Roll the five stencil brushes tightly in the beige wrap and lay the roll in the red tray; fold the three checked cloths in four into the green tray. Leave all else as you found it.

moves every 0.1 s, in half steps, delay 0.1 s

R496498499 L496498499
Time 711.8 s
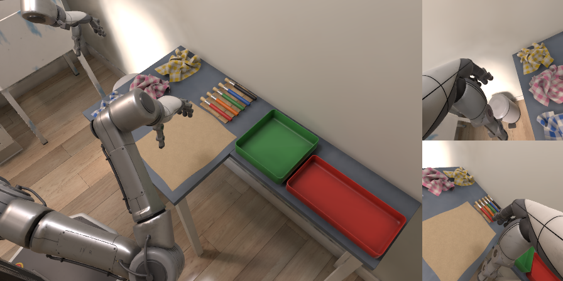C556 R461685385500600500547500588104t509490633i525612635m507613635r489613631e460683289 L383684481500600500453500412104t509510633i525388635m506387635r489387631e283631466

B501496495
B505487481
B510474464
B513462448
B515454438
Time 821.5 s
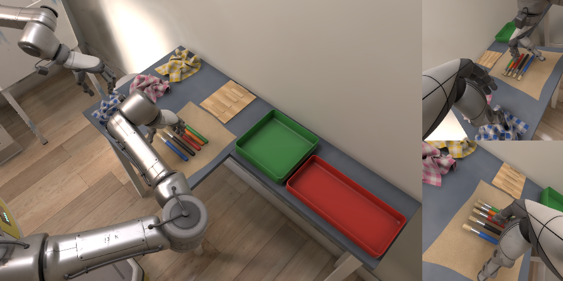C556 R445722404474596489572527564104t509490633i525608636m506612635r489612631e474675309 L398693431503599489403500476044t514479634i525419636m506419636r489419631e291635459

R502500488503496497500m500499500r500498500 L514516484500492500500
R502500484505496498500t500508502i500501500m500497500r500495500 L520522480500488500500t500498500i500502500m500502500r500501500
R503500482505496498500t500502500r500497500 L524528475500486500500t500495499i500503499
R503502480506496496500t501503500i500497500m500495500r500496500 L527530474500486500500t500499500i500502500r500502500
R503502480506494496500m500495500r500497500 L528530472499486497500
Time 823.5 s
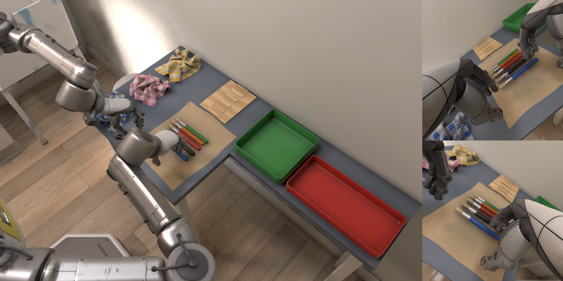C556 R449725387487599505561504579060t513513634i525590636m506588635r489589631e477680281 L420721410507599488417500444034t514474634i525425636m506424635r489424631e331652458

R503504482503496497500t501504500i500495500m500496500r500496500 L512520485
R501508481503496497500t501504500i500495500m500495500r500495500 L509520486
R500514483i500495500r500496500 L509522486
R499518485503498499500t501503501i500495500m500495500r500495500 L509522486i500501500
R499520485t500503501i500495500r500496500 L510522485
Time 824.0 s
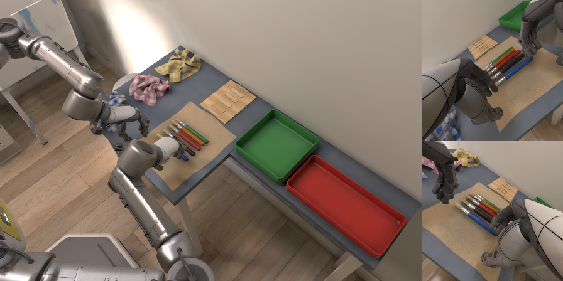C556 R450727383489599508559500581047t513519634i525583636m506581635r489582631e477682275 L423727407507599488417500444033t515474634i525425636m506425635r489424631e336657456

R497522484t501504500i500494500m500495500r500495500 L511520487
R499522485t501505500 L509520486
R499520487t501505500i500496500m500497500r500497500e498504489 L509518488
R499514491t500502500m501500500 L505512491
R498508495t500507499i500495499m500497500 L503508493
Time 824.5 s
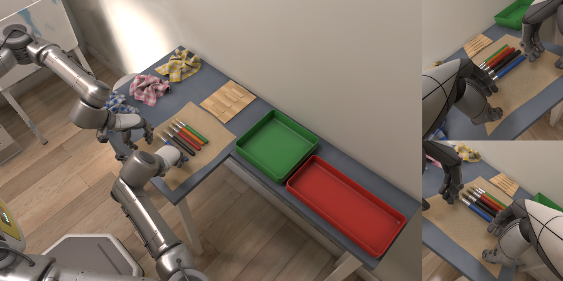C556 R450733379489599509559500581034t514525634i525575636m506576635r489576631e476684271 L426733404507599489417500444032t515474634i525426636m506425635r489424631e341661454

R497504497t500501500i500499500m500499500
Ri500501500
hold
Ri500501500
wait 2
L497498501
R496498500
L497500501
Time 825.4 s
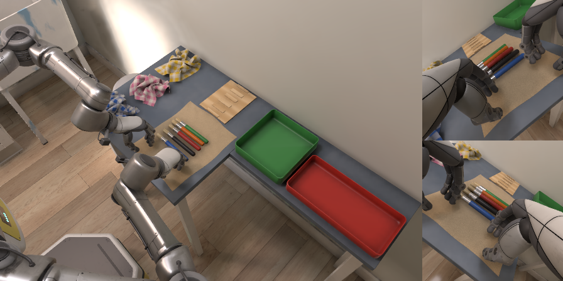C556 R450734379489599508559500581032t515527634i525575635m506575635r489575631e476685271 L427734403508599489417500444032t515474634i525426636m506425635r489424631e341661454

hold
hold
hold
R500502500 L497500501
R499504502 L497504501
R499508502 L497508501
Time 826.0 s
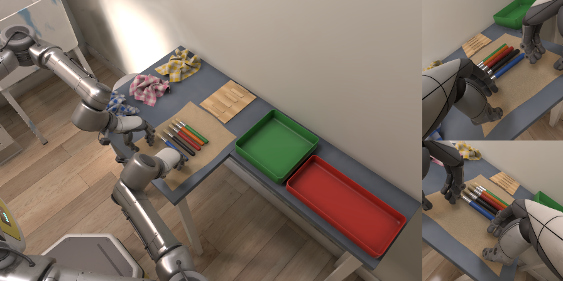C556 R450734379489599508559500581032t515526634i525575635m506575635r489575631e475685271 L427734404508599488417500444032t515474634i525426636m506425635r489424631e341662454

R499512502 L500512500
R500514500 L500512500
R500512500 L500512500
R499510502 L498510499
R499506502 L498506499
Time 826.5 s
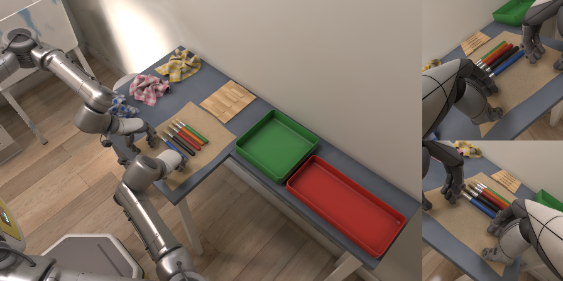C556 R451738379489599508559500581032t515526634i525575635m506575635r489575631e475687271 L427738404507599489417500444032t515474634i525426636m506425635r489424631e341664454

L498502499
hold
R498498499
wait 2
R498500499 L497500501
R498504499 L497502501
R498506499 L498504499
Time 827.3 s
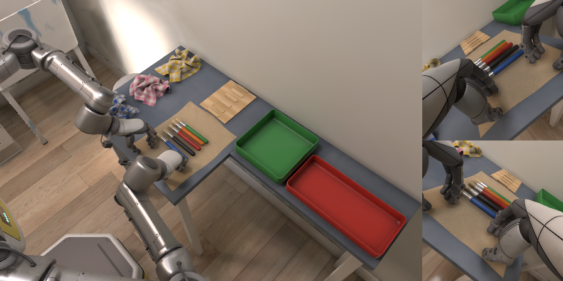C556 R451739379489599508559500581032t515526634i525575635m506575635r489575631e474688271 L427739404507599489417500444032t515474634i525426636m506425635r489424631e341664454

R498504499 L498504499
R498506499 L498504499
Rt500502500i500498500m500499501r500499500 L498504499t500499500i500501500m500501500r500501500
Rt500505499r500495500 L500504500t500498500i500502500m500500501r500504500
R499504502t501511498i500495499m500498500r500494500 Lt500493499i500505499m500502500r500507500
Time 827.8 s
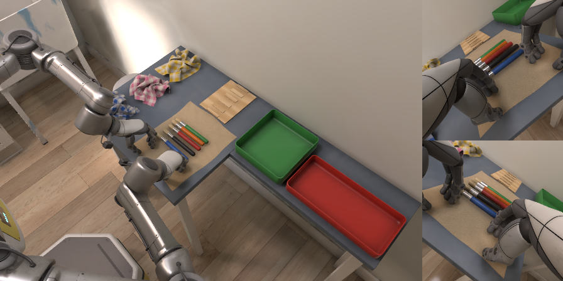C556 R451739380489599509559499581028t515529634i525573635m506573635r489573631e474689271 L427739404508599489417500444030t515472634i525427636m506427635r489426631e341665454

R499506502t501517496i499491498m500496499r500495500 L502504501t501484496i499510497m500504499
R499506502t502521494i499488497m500494499r500497500 Lt502476492i499514496m500507498r500504500
R499504502t501517494i499490497m500494499r500498500 L500502500t501480493i499511497r500503500
R498498499500500500500t500510496i499493498m500495499r500497500 L498498499500500500500t500488496i499507498m500505499
Rt499505499i500495499m500496500r500496500 Lt499494499i500505499m500504500r500504500
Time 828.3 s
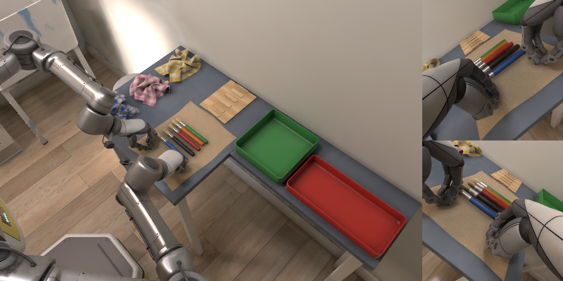C556 R451739380489599509559499581000t519550628i524562632m506566633r489568631e474689272 L428739405508599489417500444000t519451628i524439632m506434633r489432631e341665454

Rt499504499m500497500 Lt499494499m500504500r499504500
Rt499506499i500494499m500497500r500497500 Lt499493498i500507498m500504500r499504500
Rt499507497i499493498m500496499r500497500 Lt499492497i499508498m500504500r500504500
Rt497482505i500508502m500505502r500505500 Lt497518505i500492502m500494502r500494500
Rt496481505i500509502m500508503r500507500 Lt496519505i500490502m500492502
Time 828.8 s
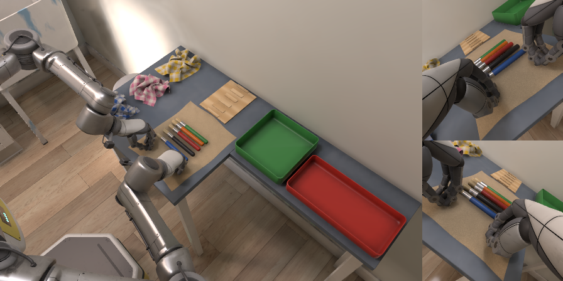C556 R451739380489599509559499581004t518544632i524563634m506564634r489566631e474689271 L428739404508599489417500444004t518456631i524437634m506436634r489434631e341665454

Rt497486504i501505501m500504502r500503500 Lt497513505i500495502m500496502r500497500
R498498499i500501501m500502502r500500501 Lt499505502i500498501m500498502r500499500
R498498499t500499500i500500501m500502501r499500500 L498498499t500502500i500499500m500497501r500499500
R498496499t500498500i500502500m500504501r500502500 L498496499t500502500m500496501
R498494499t500499500i500501500m500503501r500501500 L497494501t500501500i501500500m500497501r500501500
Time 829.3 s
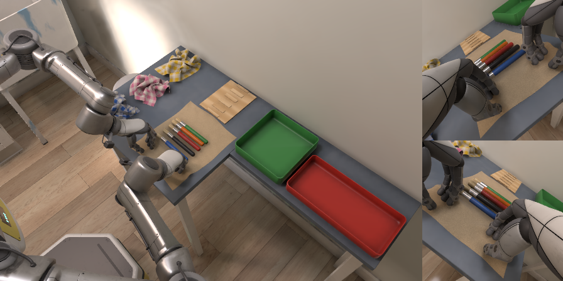C556 R451739380489599509559499581018t516534634i525568636m506568635r489569631e474689271 L428739404508599489417500444020t516467634i525431635m506432635r488431631e341665454

R498494499t499497501i500503500m500505501r500503500 L497494501t500502500i500498500m500496501r500498500
R498494499t500499500i500501500m500501500r500501500 L498494499t500501500i500499500m500499500r500499500
Rt499496500i500504500m500503500r500504500 L498496499t499504500i500496500m500497500r500495500
Rt500500499i500499500m500499500r500499500 Lt500501500i500499500m500501499r500499500
R496500499t499497500i500503500m500502500r500503500 L496500499t499504500i500496500m500497500r500496500
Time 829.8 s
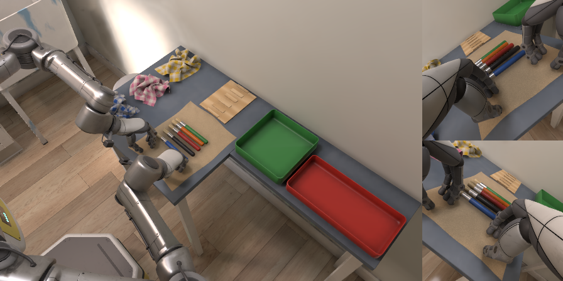C556 R451738380489599509559499581025t515530634i525571636m506572636r489572631e474688271 L428738405508599489417500444026t515470634i525429635m506428635r488428631e341664454

R496500499499500502500t500499500i500501500m500500499r500501500 Lt500501500i500499500m500500499r501500500
Rt499496501i500504500m500504500r500504500 L496500499t499504500i500496500m500496500r500496500
Rt499495500i500504500m500505500r500504500 L498500499498500499500t499504500i500496500m500496500r500496500
Ri500504500m500504500r500504500
hold
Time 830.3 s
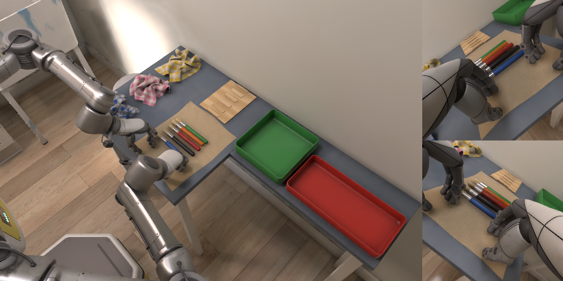C556 R451738380488599509559500581035t514525634i525576636m506576636r489576631e474688271 L427739404508599488417500444035t514475634i525424635m506424635r489423631e341665454

hold
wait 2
R498502499 L498500499
R498506499 L498502499
R498508499 L498504499
R498508499 L498504499
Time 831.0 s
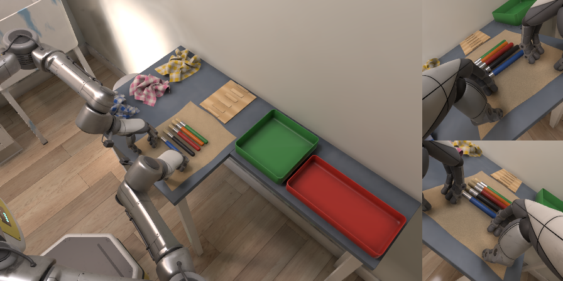C556 R451739380489599509559500581036t514525634i525577636m506576635r489577631e474689271 L428739404508599488417500444036t514475634i525423635m506423635r489423631e341665454

R496508499 L496504499
R497508497m500501501
L498506499
Lm500500501
Rm500501502
R498506499
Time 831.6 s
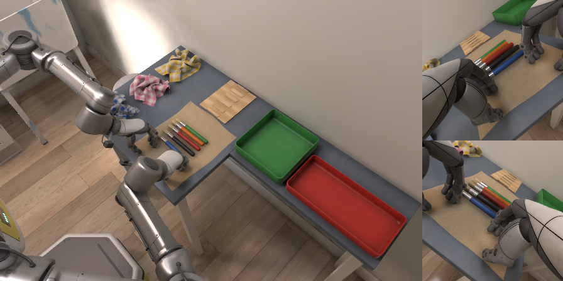C556 R451739380489599509559499581036t514524634i525577636m507576635r489577631e474689271 L428739404508599489417501444036t514476634i525423635m506424635r489423631e341665454

hold
L496504499t500499500
Rm500502502 Lm500499502
R497508497m500503502
L496506499
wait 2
Rm500503502 L496506499500500500500m500498501
R496508499500500500500 L496506499501500498500
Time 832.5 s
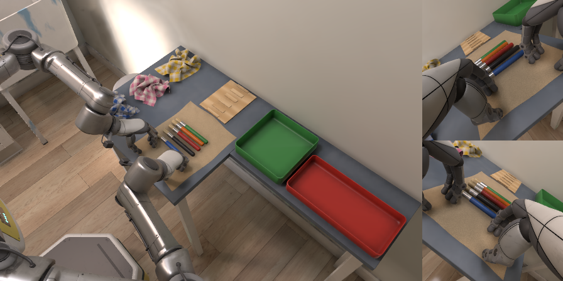C556 R451739380489599509559499581036t514524634i525577636m507576635r489577631e474689271 L428739404509599489417501444035t514475634i525423635m507424635r489423631e341665454

R496508499501500498500 L496506499501500498500
Rm500504502
R498510499 Lt500501500
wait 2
R498508499
L498508499
Rt500500501 Lt500502500
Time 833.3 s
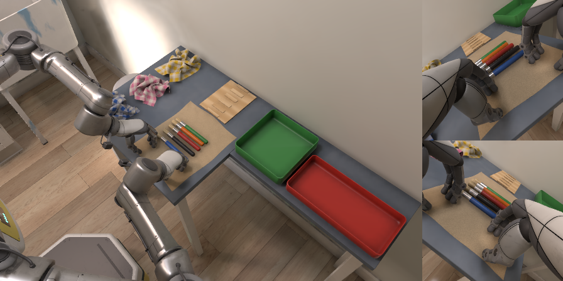C556 R451739380491599510559498581035t514525635i525577636m506576636r489577631e474690271 L427739404510599490417503444036t514475634i525423635m507424635r489423631e341665454

hold
Rm500505501
hold
R498510499500500500500 L498506499502500501500
R496508499498500493500 L497506497507500503500
R496508499496502488500m500503501 L497506497512500502500m500497502
Rt500499500 Lt500502501
R498510499500500496500m500499500 L497506501504500501500m500498501
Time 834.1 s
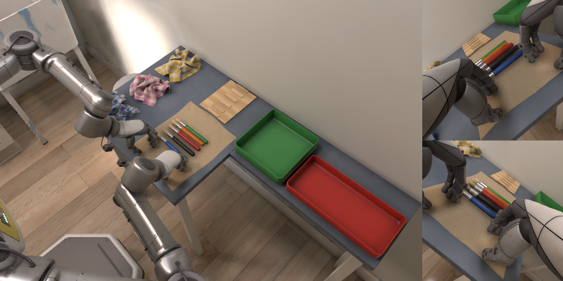C556 R451739380496600508559496581037t514525635i525577636m507580636r489577631e474690273 L427739404509599495417505444036t515474634i525423635m507422636r489423631e343665453

Rt500499499m500497499 Lm500499500
R498508499m500497499
Lt499503501
Rt500497501 Lm500501499
Rt500502500i500497499m500499499r500496500
Rt500507499i500494499m500497499r500494500
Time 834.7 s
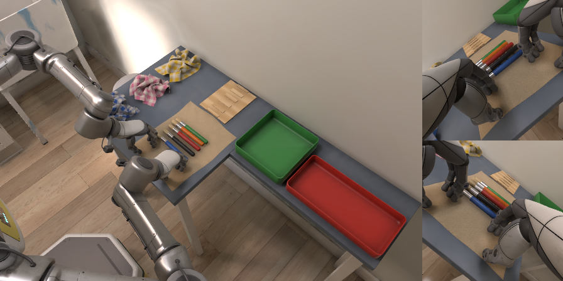C556 R451739380496600508559496581036t514525634i525577636m507578635r489577631e474690273 L427739404508600495417504444036t514475634i525423635m507422636r489423631e344664453

Rt500500501i500501500m500499500r500501500 Lt499504500
R500508500r500503500
Rt499496502
Rt499496501i500501500
Rt499497501r500499500 L498506499
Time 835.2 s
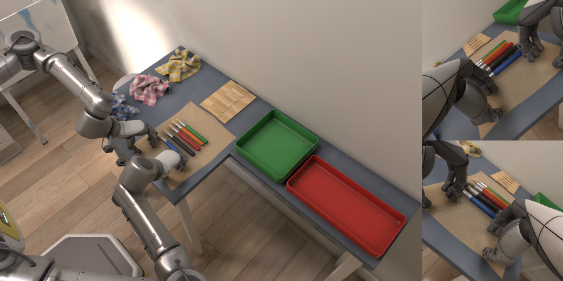C556 R451739380496600508559496581033t515527634i525577635m506576635r489577631e474690273 L427739404508600495417504444036t514475634i525423635m507423635r489423631e344665453

Rt500498500i500498500m500499500 Lt499500500i500501500m500501500r500503500
Lt500495499i500503499m500502499r500506500
Lt501490498i499506499m500503499r500505500
Rt499497501 Lt500500501i500501500m500501500r500499500
Rt500499500r500497500 Lt499503501i500498501m500499501r500499500
R499510497t500505499i500497499m500499499r500494500 L498504499t499500500i500500501m500501500r500502500
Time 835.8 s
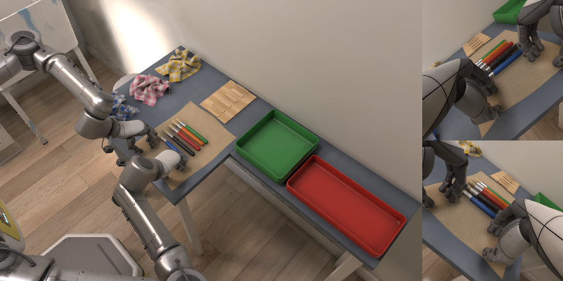C556 R451739380496600508559496581032t515527634i525575635m506575635r489576631e474690273 L427739404508600496417504444027t515469633i524427635m506425635r489426631e344665453

Rt501510498i499493499m500497499 L498506499t499503501i500501500m500501500r500500501
Rt501513497i499492498m500496499 Lt500500501r500502500
Rt500509498 L498506499t500496500i500503499m500502500r500503500
Rt499504499m500497500r500498500 Lt500493499i500504499m500503499
Rt499499501i500500501m500499501 Lt499505501i500499500m500501500r500497500
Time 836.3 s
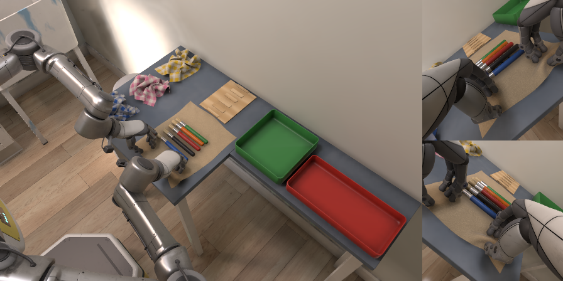C556 R451740380496600508559495581014t517539631i524567633m506571633r489570631e474691273 L427739404508600495417504444024t516467633i525428635m506427635r489429631e344665453

R498498499t498496502i501502501r500498500 L498498499500500500500m500499501
Ri501501501r500498500 L498498499t498511502
Rt499499501i500499500m500499501r500497500 Lt498509501m500499500
Rt499500500 Lt499507501
Rt499500500m500498500
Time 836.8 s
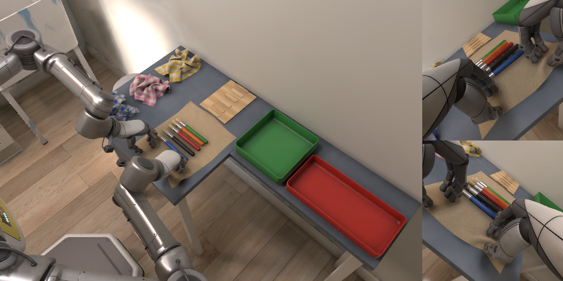C556 R451739380496600508559495581015t517537632i524567634m506570635r489566631e474691273 L428739404508600495417504444031t515473634i525426635m507426635r489426632e344664453

R498502499t499500500r500499500
Rt499499500
Rt499498501 Lt500502500
Rt499496502i501501501m500500501 Lt500501500
R498504499i501502501m500501501 L498504499
R498506499t499496501i500501501m500500501r500499500 Lt500500501
R498508499m500499500r500498500 L498506499
Ri500499500 Lt500499500
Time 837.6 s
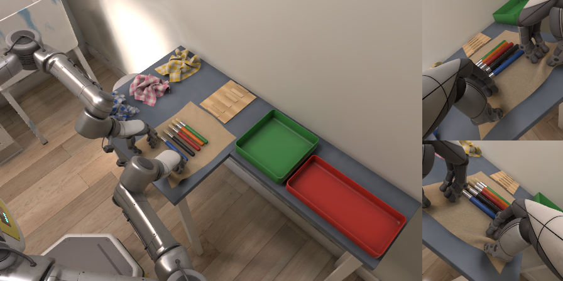C556 R451739380497600508559495581015t516537633i525568635m506568635r489564631e474691273 L427739404508600495417504444032t514475635i525426635m507426635r489425632e344664453

hold
R498510499 Lt500497499m500501500r500502500
Rr500501500 Li500499500m500499500r500503500
Rt499496501i500501500m500501500r500504500 Lt501493499i500501500m500501500r500505500
Ri500502500r500506500 Lt500498500m500501500r500500499
R499508497t499495502m500501501r500506500 L497506501t500498500i500501500m500501500r500501500
